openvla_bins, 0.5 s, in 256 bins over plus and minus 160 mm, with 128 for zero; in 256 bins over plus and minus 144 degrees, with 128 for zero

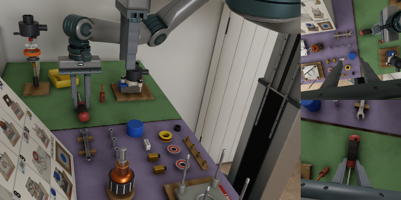R -235 16 896, -8 90 43, -94 7 -32, 26. L -60 -105 685, -10 87 48, -30 -49 82, 56. Base. Camera 484, 10 -87 -48

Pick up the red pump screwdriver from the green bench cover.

134 87 105 121 129 128 0 128 128 128 128 128 128 112 128 128 128
